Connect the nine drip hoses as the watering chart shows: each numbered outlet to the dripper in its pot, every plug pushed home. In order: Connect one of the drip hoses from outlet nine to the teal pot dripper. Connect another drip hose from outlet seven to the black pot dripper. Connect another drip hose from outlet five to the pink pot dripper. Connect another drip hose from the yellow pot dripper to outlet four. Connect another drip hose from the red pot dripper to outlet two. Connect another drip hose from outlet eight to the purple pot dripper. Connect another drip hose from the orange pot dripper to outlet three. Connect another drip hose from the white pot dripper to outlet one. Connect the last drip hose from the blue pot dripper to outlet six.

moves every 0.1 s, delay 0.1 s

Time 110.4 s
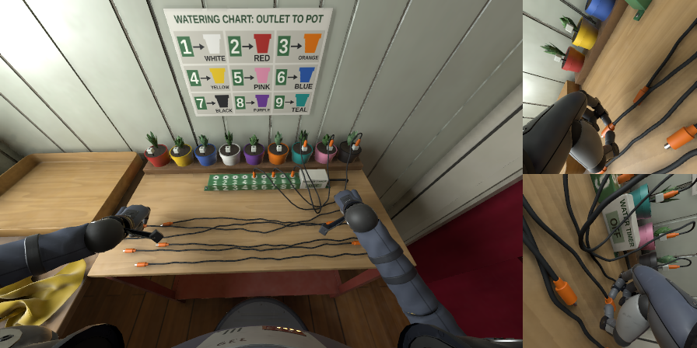C549 R579644332551585514478498597001t518534606i519558608m507543567r490540559l479540553e597624234 L397642312466594501503502400002t516466606i518443608m507455562r490457556l478458551e361560237 E500548

R498495499m500501498
Rr499501499l500501499
hold
Rm500501499r500502499
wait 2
R499499495503500500500
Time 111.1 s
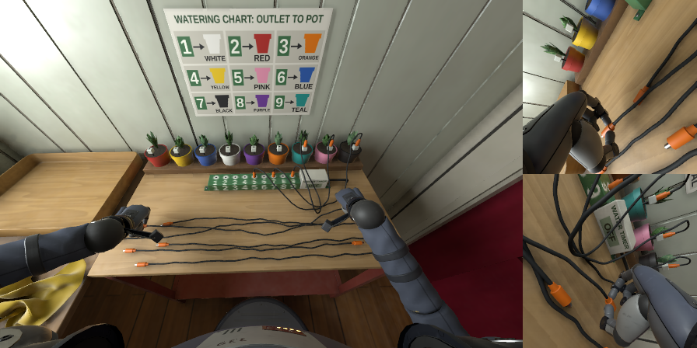C549 R578642331546588512478498597002t518534606i519558608m507545563r490543556l478542551e597624235 L397642312466594501503502400002t516466606i518443608m507455562r490457556l478458551e361560237 E500548

R497496488505501499500
R494492477506503497500
R491491467506504495500
R489492459506505493500i500495497
R489493456507506492500t500506497i500494497
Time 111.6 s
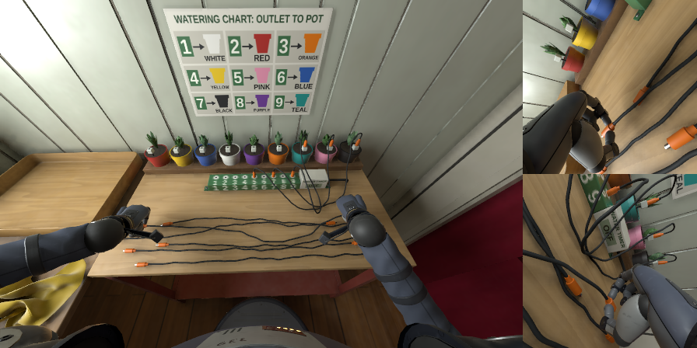C549 R576639322550585518481491598002t518534606i519558608m507545563r490543556l478542551e596625224 L397642312466594501503502400002t516466606i518443608m507455562r490457556l478458551e361560236 E500548

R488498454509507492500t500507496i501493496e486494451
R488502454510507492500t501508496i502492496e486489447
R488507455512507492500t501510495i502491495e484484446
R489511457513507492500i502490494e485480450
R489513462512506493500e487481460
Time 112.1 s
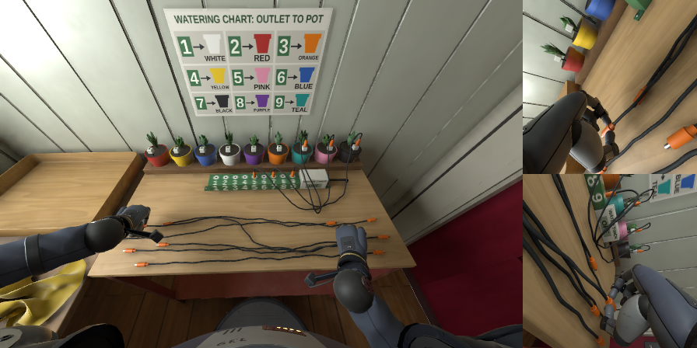C549 R571638299562574524490477597002t517534606i519558608m507545563r490543556l478542551e589620196 L397642312466594501503502400002t516466606i518443608m507455562r490457556l478458551e361560237 E500548

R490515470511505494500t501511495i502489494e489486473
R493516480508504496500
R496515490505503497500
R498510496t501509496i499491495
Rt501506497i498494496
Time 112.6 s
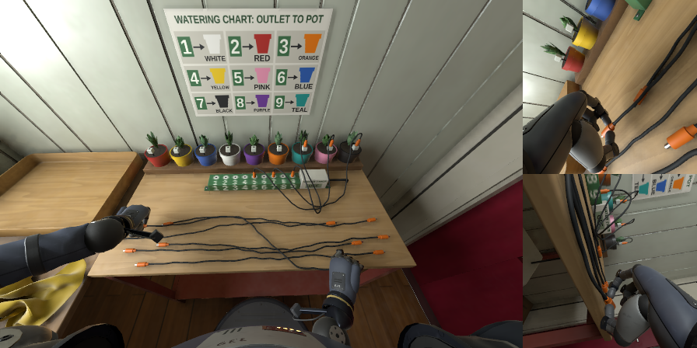C549 R566645283573561531496458591001t517535606i522557608m507545563r490543556l478542551e583614183 L397642312466594501503502400002t516466606i518443608m507455562r490457556l478458551e361560237 E500548

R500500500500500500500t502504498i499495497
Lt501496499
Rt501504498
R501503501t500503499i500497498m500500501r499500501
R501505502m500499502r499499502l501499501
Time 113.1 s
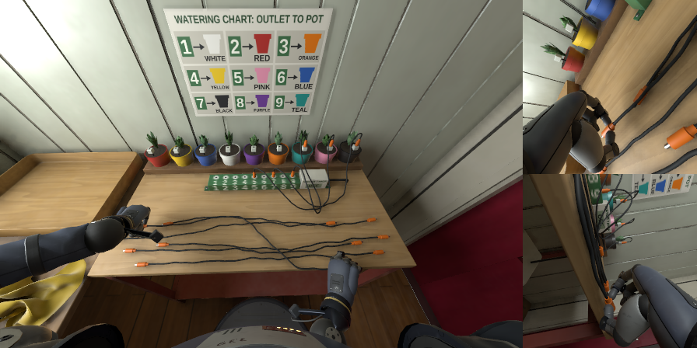C549 R566646282573561531496458591002t518534606i519557608m507545563r490543556l478542551e583614183 L397642312466594501503502400002t517466606i518443608m507455562r490457556l478458551e361560237 E500548

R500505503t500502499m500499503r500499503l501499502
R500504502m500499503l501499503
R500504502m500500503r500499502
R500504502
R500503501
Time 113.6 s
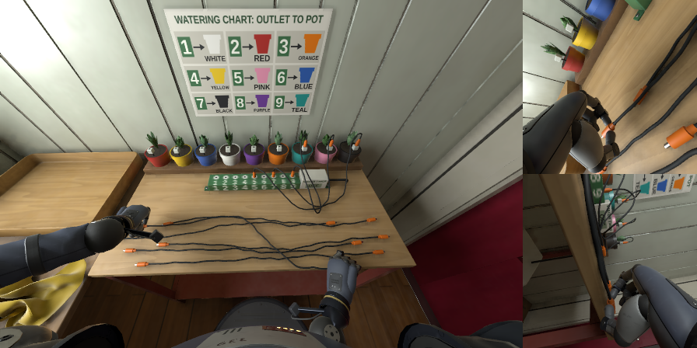C549 R566648283573561531496458591002t517534606i518558608m507544566r490542559l479541553e583615184 L397642312466594501503502400002t517466606i518443608m507455562r490457556l478458551e361560237 E500548

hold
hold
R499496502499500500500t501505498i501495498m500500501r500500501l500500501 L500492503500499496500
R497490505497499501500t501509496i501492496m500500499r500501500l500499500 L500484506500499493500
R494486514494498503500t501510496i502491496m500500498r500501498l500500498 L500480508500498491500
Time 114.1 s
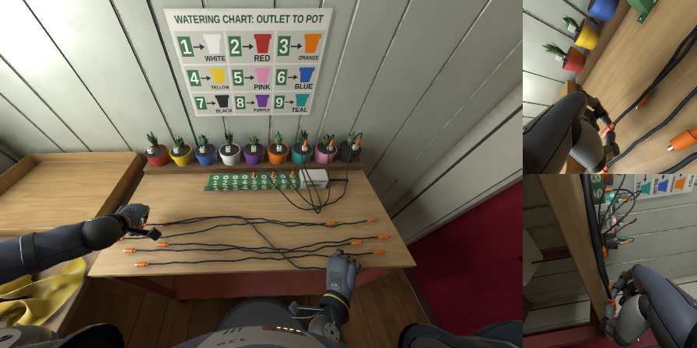C549 R566647284573561531496459591001t517534606i518557607m507544568r490541560l479540555e582615184 L397640312469595500503502400002t517466606i518443608m507455562r490457556l478458551e361559236 E500548

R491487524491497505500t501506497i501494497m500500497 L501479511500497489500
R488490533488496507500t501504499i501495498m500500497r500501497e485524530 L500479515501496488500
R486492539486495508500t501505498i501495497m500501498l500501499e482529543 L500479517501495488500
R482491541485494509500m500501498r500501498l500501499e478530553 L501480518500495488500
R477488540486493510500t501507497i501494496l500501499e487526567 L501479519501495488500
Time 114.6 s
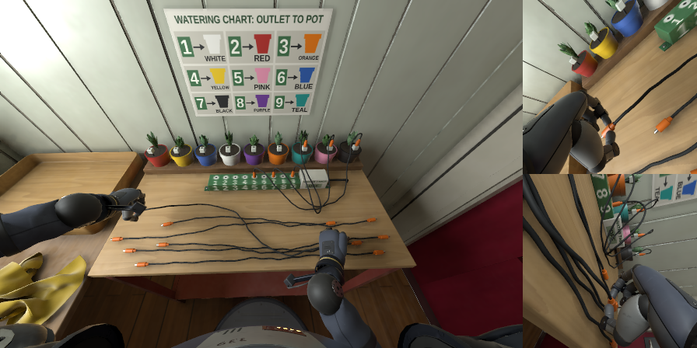C549 R559642300563575521493478597001t517534606i519557608m507545564r490543557l478541552e575625197 L398629320490600500511501401002t517466606i518443608m507455562r490457556l478458551e361553233 E500548

R471482536489493510500t501508497i501493496e498519577 L501480520502495489500
R469478532491493509500t501509496i501492496e498510577 L501481520502495489500
R467475527492494509500t501510495i502491495e484505565 L501482520502495488500
R465473523494494509500t501511495i502490494e470501553 L501483520502494488500
R464471520496494509500t501509496i501491495 L501484520502494489500
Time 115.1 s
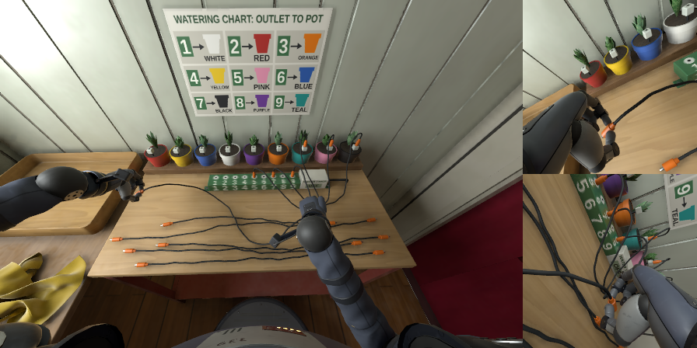C549 R541631318547587513483495598001t517535606i519557608m507545563r490543556l478542551e568634236 L399618331512599504521501402002t517466606i518443608m507455562r490457556l478458551e361554235 E500548

R464471518497495509500t501505498i500494497 L500485521503494489500
R463473518497495509500t501503499i501495498 L501486521503494489500
R461476518497494509500i501495497e480487542 L502487520503494489500
R459479518497493509500t501504498e495482547 L502489520504494489500
R459482519497493509500t501505498e498480545 L501490521504494489500
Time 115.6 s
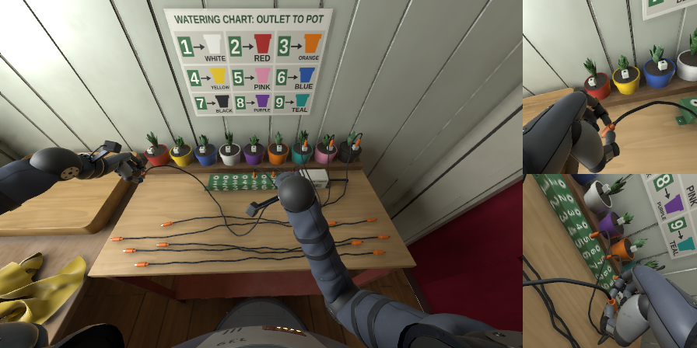C549 R519616328531595511472498596002t517534606i519557608m507545563r490543556l478542551e550630260 L401610343533594511532500405002t517466607i518443608m507455562r490457556l478458551e362558239 E500548

R458487520496494510500t501507497i501494497e498479540 L501492521504495489500
R457491521496494510500t501508497i501493496e499478536 L501493520504495489500
R456495521496493510500t502509496i502492495e500478532 L501494520504494489500
R457499522495493511500t502510496i502491495e501478529 L502495520505494490500
R459501526494493512500t502511495i502490494e502476528 L502496520505494490500
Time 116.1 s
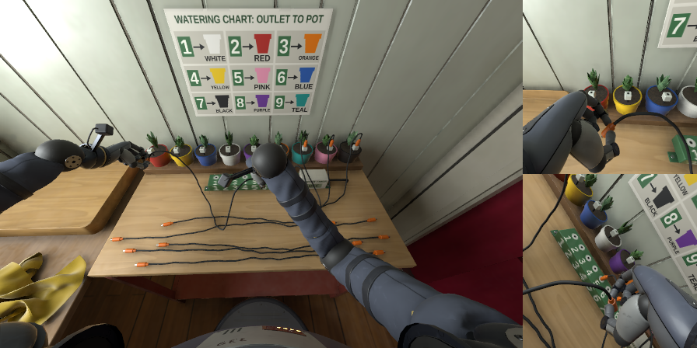C549 R494611339513599506460500591001t517535606i519557607m507545563r490543556l478542551e549618282 L402606355550584523542499409002t517466607i518443608m507455562r490457556l478458551e363562245 E500548

R463501531494492512500t501510495e504474528 L501498521505494490500
R473501539494492513500e510471528 L502500521506494490500
R484502544493492514500e514471525 L503500520506494490500
R496507539491494516500e511483514 L503500520506494490500
R503514529491497516500e507497503 L503501520506494490500
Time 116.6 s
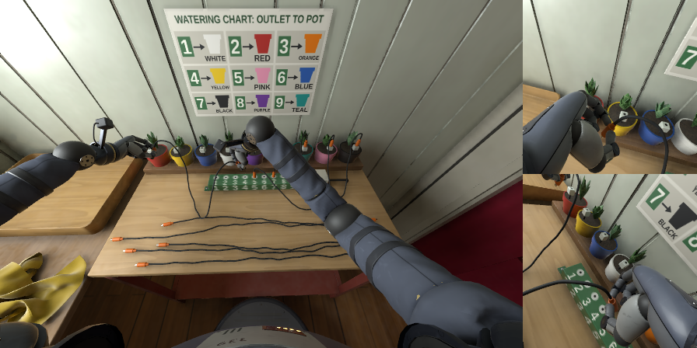C549 R478611357491599492446502584001t517535606i518557607m507545563r490543556l478542551e551602298 L403605367561570537552499415002t517466607i518443608m507455562r490457556l478458551e365568250 E500548

R504521518491499516500e509505497 L504502520506494490500
R505525509490500516500e513508494 L504503520506494491500t501495498
R506525505490501516500e511511492 L505505519505494492500
R506523503490501515500 L506505517505494493500
R505520502491501514500t501506498i501492496 L506505515505495494500
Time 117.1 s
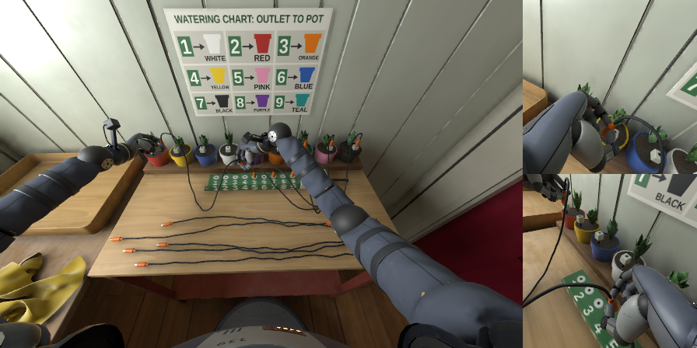C549 R478622364463589473444502583001t517535606i518557607m507545563r490543556l478542551e556603297 L406606379567554551561498421002t517466606i518443608m507455562r490457556l478458551e369577256 E500548

R503517502492501514500t501503499i501495498 L507507513504496495500
R503514502492500512500 L507506512504496496500
R503512502493500509500t501504498i501495497 L507506511503497497500
R502509502495501508500 L506506509502498497500
R501507501496500506500 L506505506502498498500
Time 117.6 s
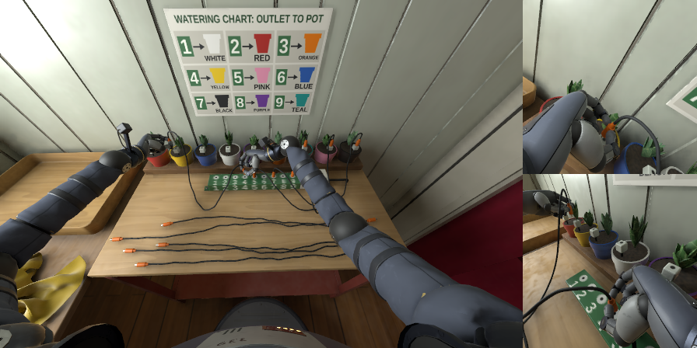C549 R479630365445574461444502583002t517534606i519557608m507545563r490543556l478542551e555607294 L410609386568544559566499425002t517466606i518443608m507455562r490457556l478458551e374586261 E500548

R501504500498500503500 L503503502501498499500
hold
R501501499
hold
hold
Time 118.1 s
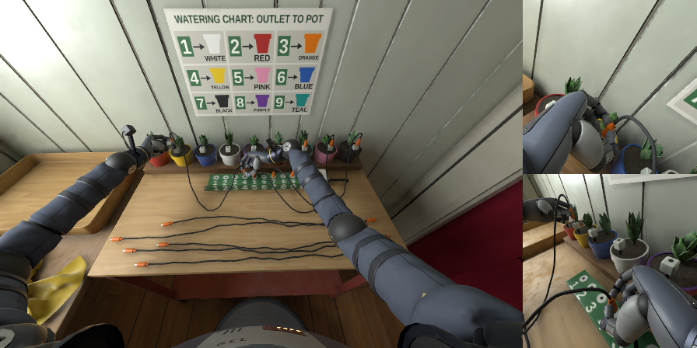C549 R479631365442570459444502583002t517534606i519557607m507545563r490543556l478542551e555608293 L411610387567543561568499426002t517466606i518443608m507455562r490457556l478458551e377590262 E500548

hold
L501499500
R500500500
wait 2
R498503500499500500500 L500502501501500500500
R497505499498499501500 L500505501502500501500
R498505499 L500506501
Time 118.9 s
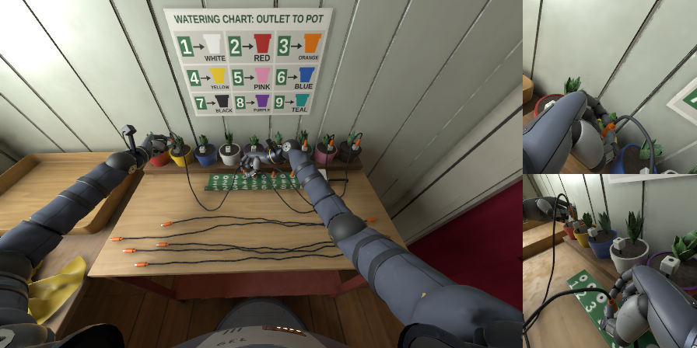C549 R479632365442570459444503583002t517534606i519557607m507545563r490543556l478542551e554608293 L411610388567542561567499426002t517466606i518443608m507455562r490457556l478458551e377590262 E500548

R500504500500500500500t501506497i501495498 L500504500
R500504500t501508497i501494497 L500504500
R500505500t501509496i501492496 L500503500
R501505500502500500500t501510496 L500504500502500501500
R501505500504500499500t501510495i502490495 L499504500503500502500
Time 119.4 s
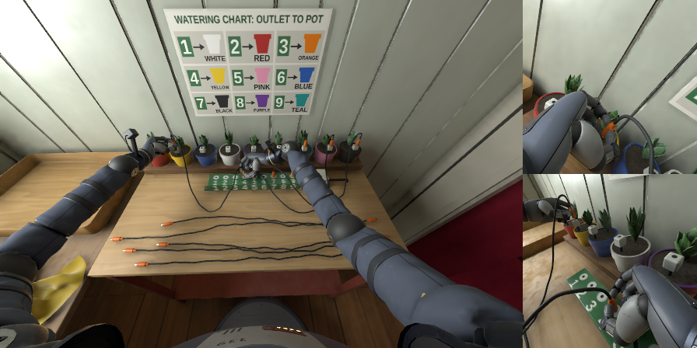C549 R479633365442570458444503583001t517534606i519557607m507545563r490543556l478542551e554608294 L411612388567542561567501426002t517466606i518443608m507455562r490457556l478458551e378592262 E500548

R501505500503500499500t501511495 Lt501494497
Lt501493497i501506497
Lt501492496i501507496
Lt501491496i502508496
Rt501513494i502488493 L500502500500500501500t501488494i502511494m500500501
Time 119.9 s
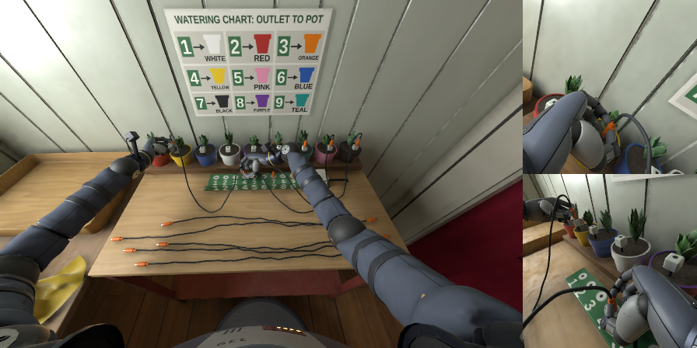C549 R479634365442572461444499583001t518535606i519557607m507545563r490543556l478542551e554609293 L410612388566541563567504426002t518466606i518443608m507455562r490457556l478458551e378593262 E500548

R501504501501500501500t503519489i504482488 L500503500500500503500t502482489i504516489r500500501
R501504501503500502500t503520489 L500504501501500505500t502480488i504518488
R501503501503500502500t502520489i501482488 L500505501501500505500t502479487i504519487
R502504501503500502500i503482488 L500507500501500503500r500500499
R502504501503500503500 L500509500
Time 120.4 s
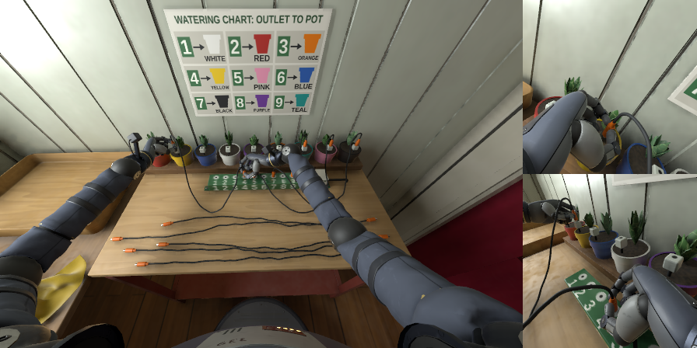C549 R479634365441572464444495583000t518536605i519556607m507545563r490543556l478542551e554610292 L410613388564544563567509426002t519465606i519443608m507455563r490457557l478458551e379594261 E500548

R502504501503500502500 L500510501501500501500m500500499
R501506502503500502500 L500511501501500502500
R501508502502500502500 L499512501
R501510502502500502500
R501511502502500502500
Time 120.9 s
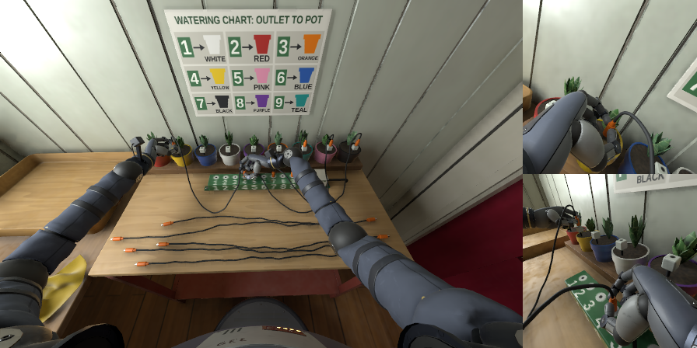C549 R479634366438571468444488582000t518536605i519556607m507545563r490543556l478542551e555612290 L410614388563543565566514426001t520465606i519442608m507455562r490457556l478459551e380597261 E500548

R500511502502500501500
R501512502502500501500
R501514501502500502500
R501515501502500502500
hold
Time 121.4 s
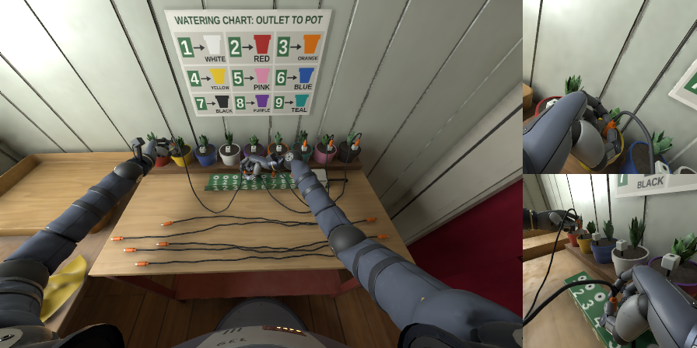C549 R479635366435571472445482581000t520537604i519556607m507545563r490543556l478542551e555614289 L410615388563544564566513426001t520465606i519442608m507455562r490457556l478459551e380597262 E500548

Ri503486491
L499507502
Rt501515491i503485490
Rt501516491
hold
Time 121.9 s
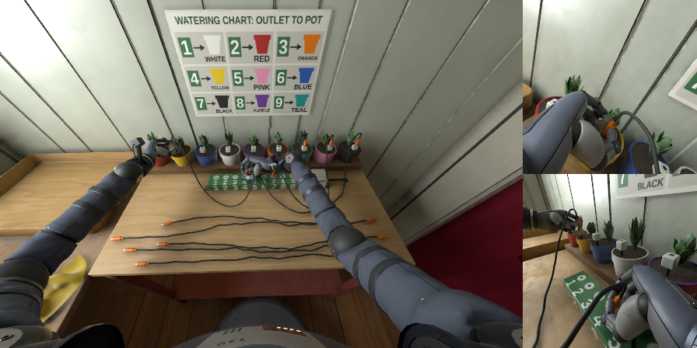C549 R479636366435571474445480581000t520541603i519552606m507546562r490543556l478542551e555614288 L410615388563544564566513426001t520465606i519442608m507455562r490457556l478459551e380597262 E500548

hold
Ri503484489 Lt499480487
hold
hold
R500503501t501517490
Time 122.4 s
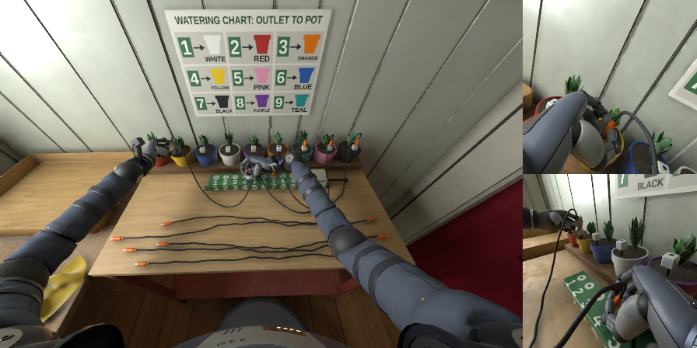C549 R479636366435571474445480581000t520541604i520551606m507546562r490543556l478542551e555614288 L410615388563544564566513426001t520465606i519442608m507455562r490457556l478459551e380597262 E500548

R501495500500500500500t501515492i503486491
R501490501t500513493i502487492
R501486502500500500500i502488492
R500484502500500498500t500512493e508493507
R500482501499501496500t500511494i502489493e514490509
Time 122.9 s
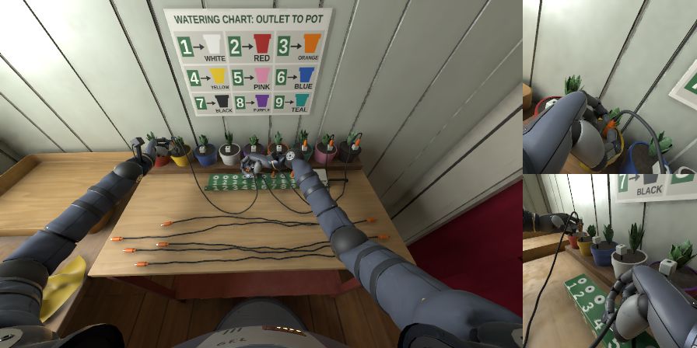C549 R480631365436572474445480581000t519542605i520551607m507545563r490543556l478542551e556614288 L410615388563544564566513426001t520465606i519442608m507455562r490457556l478459551e380597261 E500548

R500486499499502495500t500510494e514491508
R499494498
R499500499500500499500
Rt500510494i502490493
L499501501500500500500
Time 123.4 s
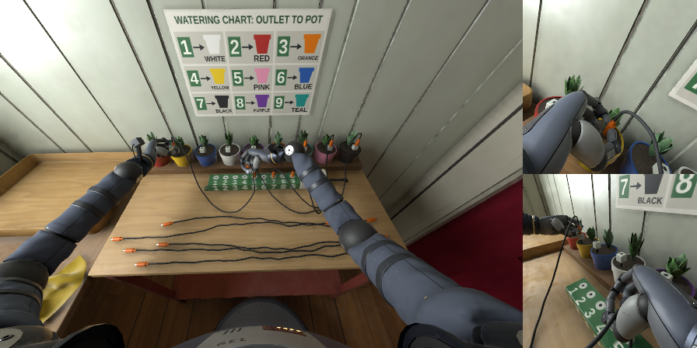C549 R480626365440576475445484582000t519542605i519551608m507545563r490543556l478542551e561611291 L410615388563544564566513426001t520465606i519443608m507455562r490457556l478459551e380597261 E500548

hold
hold
hold
hold
R500496498500502498500
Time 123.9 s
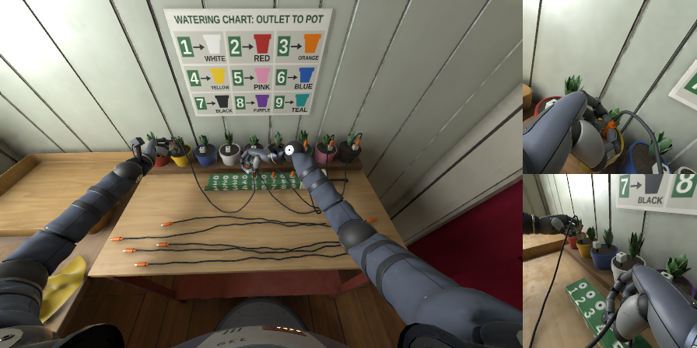C549 R480626365440576474445484582000t519542605i520551608m507545563r490543556l478542551e561611290 L410615388563544564566513426001t520465606i519443608m507455562r490457556l478459551e380597260 E500548

R501492495501504495500t500510495e512497501
R502489491501505493500e519494503 Lt498480487
R503487489501506491500e520492504
R503487485501507489500e516494503
R504487481502508488500e512496501 L499502501
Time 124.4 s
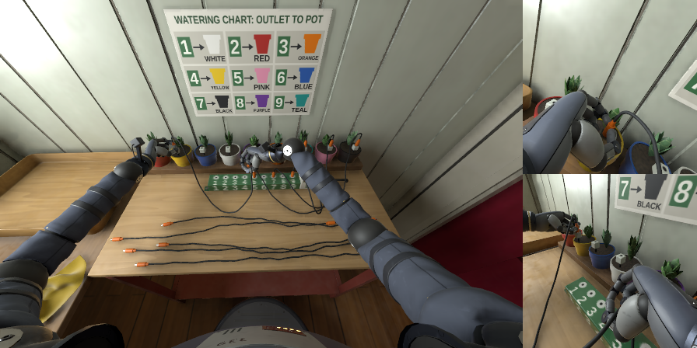C549 R481621361446582480450488586000t519542605i519551608m507545563r490543556l478542551e568609291 L410615388563544564566513426001t519465606i519442608m507455562r490457556l478459551e380597260 E500548

R506488477502510487500
R508490474502511486500
R510494471501511486500
R511497469501511486500
R512502468501512486500e502499500
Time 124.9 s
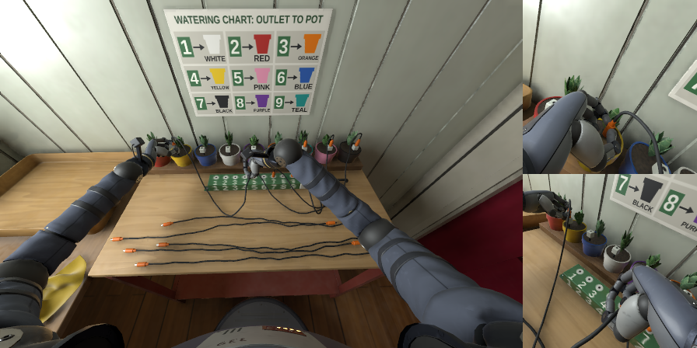C549 R486616348466594493466495594000t519542605i519551608m507545563r490543556l478542551e573608291 L410615388563544564566513426001t519465606i519443608m507455562r490457556l478459551e380597260 E500548

R513506468501512486500e502498501
R514510469500512486500e499501500
R515514471500512487500
R515517473499512488500
R514519474498512488500
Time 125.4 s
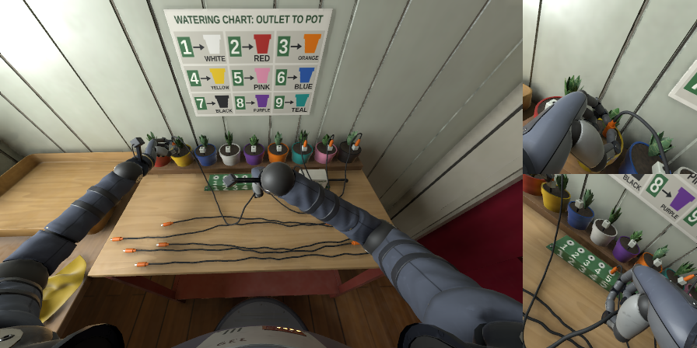C549 R495620331489599501488498599000t519542605i519551608m507545563r490543556l478542551e574609290 L411615388563544564566513426001t519465606i519443608m507455562r490457556l478459551e380597260 E500548

R514520475498511488500
R512519477498510489500e503486513
R511519480498509490500e513452538
R513519483498509491500e509439544
R514517486498509492500e499449533
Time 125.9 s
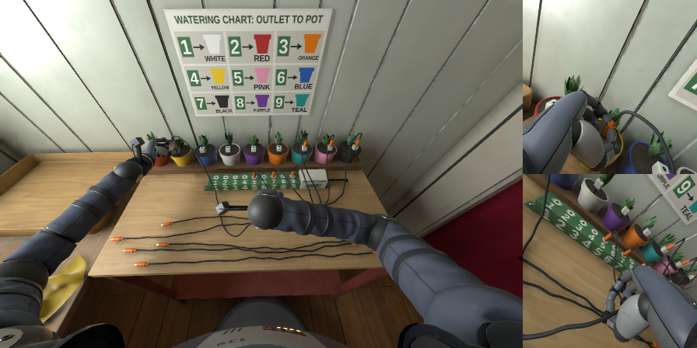C549 R503630318508600500508499600000t519542605i519551608m507545563r490543556l478542551e575602295 L411615388563544564566513426001t519465606i519443608m507455562r490457556l478459551e380597261 E500548

R511514488497508493500e493465521
R507511491497506494500e492477514
R506509493498504496500e493485509
R503506496499502498500e496492505
R501502499499501499500
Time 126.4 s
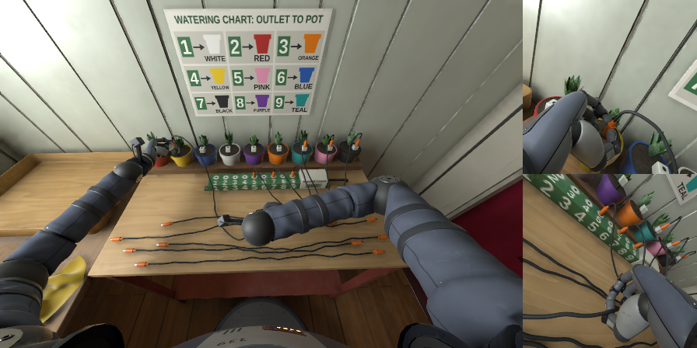C549 R509637311519598496522499598000t519542605i519551608m507545563r490543556l478542551e573584307 L411615388563544564566513426001t519465606i519443608m507455562r490457556l478459551e380597261 E500548

hold
hold
Lt498481487i504520486
hold
hold
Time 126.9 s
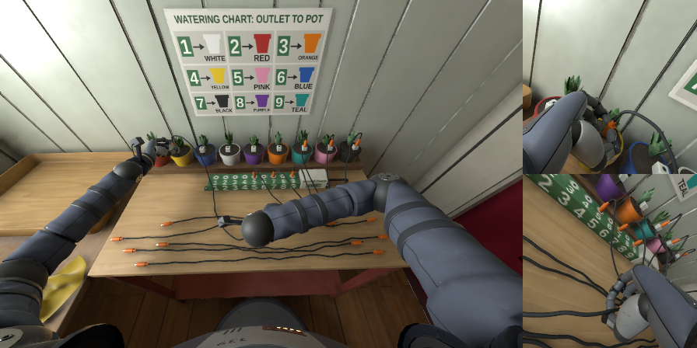C549 R509637311520598496522500597000t519542605i519551608m507545563r490543556l478542551e572583307 L410615388563544564566513426001t519465606i519443608m507455562r490457556l478459551e380597260 E500548

R499501501
hold
hold
hold
R501509502498500499500e499495502
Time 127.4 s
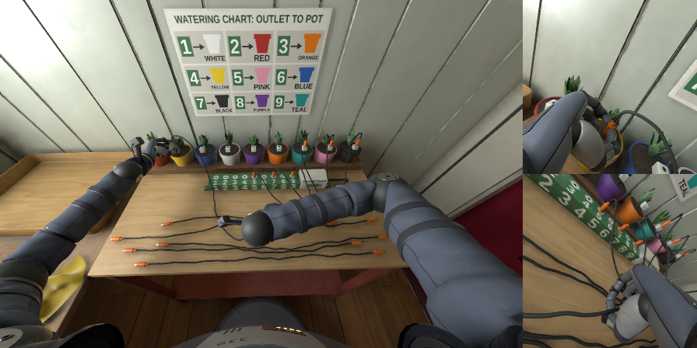C549 R509637311520598495522500597000t519542605i519551608m507545563r490543556l478542551e572584307 L410614388563544564566513426001t519465606i519443608m507455562r490457556l478459551e380597261 E500548

R502517503496500497500e497491504
R502518503495499497500e496491504
R502515502496499498500t501509495i502490494e496491504
R501508501498500499500t500501503i499498503m500499503r500499502l500499501e497493503
Rt498481516i497519515m500499506r500496504l501498505e498497501
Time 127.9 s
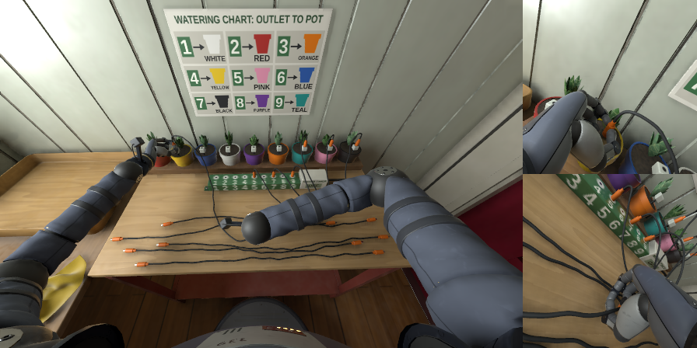C549 R511645311524596489522505597000t518542606i519551608m507545563r490543556l478542551e571580309 L410615388563544564566513426001t519465606i519443608m507455562r490457556l478459551e380597260 E500548

Rt496468517i495537516m500499509r500498508
Rt499469512i497532510m500500507r500499507l501499506 Lt497480487
Rt499478504i499523503m499500506
Ri501518500r500500502l500499502
Rt499495500i501516500r500500501l500500501
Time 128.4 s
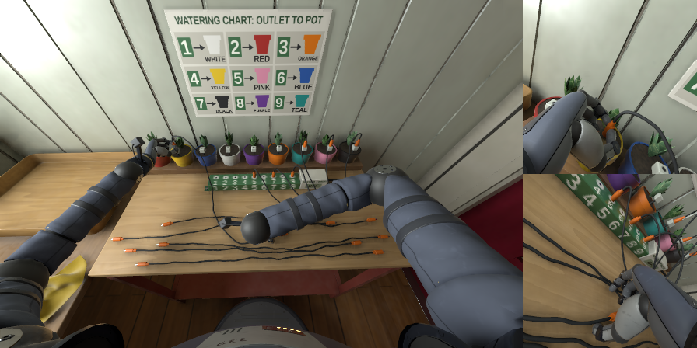C549 R510645312524597490522505597042t516506624i514583625m506544574r490540565l479539558e570579309 L411615388563543564566513426001t518465606i518443608m507455562r490457556l478459551e380597261 E500548

R501503501i501513500r500500501l500500501
R501498500i502509500e499491503
R502491498499499499500i502504500e497480507
R504483496500496497500i500497500e495474508
R506480494501494495500t500501499i499495500e495471508
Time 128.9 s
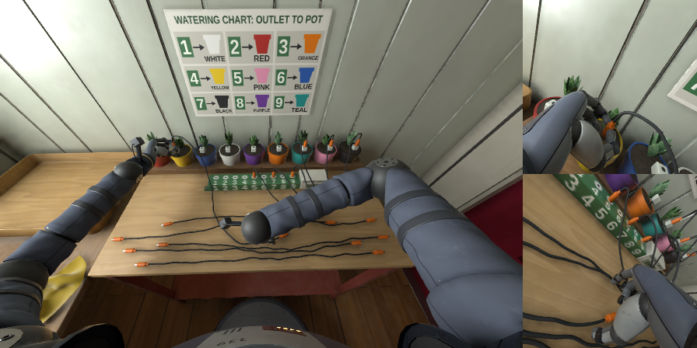C549 R511643311525596490521505598053t515503624i516599625m506544575r490540566l478539559e569575310 L411615388563543564566513426001t518465606i518443608m507455562r490457556l478459551e380597260 E500548

R508484494502492494500t501507494i499488493e496478505
R509489495502492494500t501511485i500486487e499485503
R508493497502493494500t500510485i501487484
R506496499502494495500t500509489i501490489
R503499499t501512495i501490495
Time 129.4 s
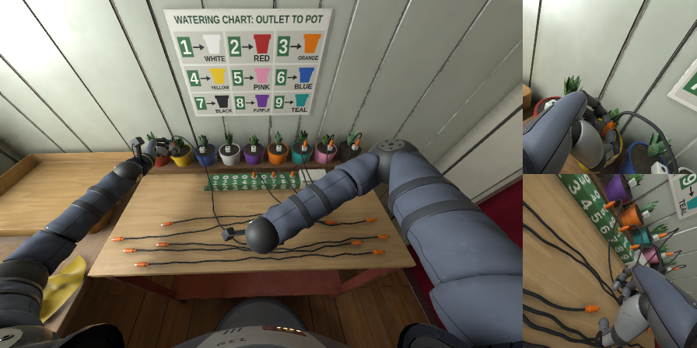C549 R516634308536593499507499600030t516516609i516578610m506544575r490540566l478539559e567564313 L411614388563543564566513426001t518465606i518443608m507455562r490457556l478459551e380597261 E500548

R500500500500499499500t501513498i501491499
Rt500503500i500499500
Rt500500499i500498499m501500498r500500499l501500499
Rt500499500i500495500m501500500r499500500l501500500
Ri501495500r500500501
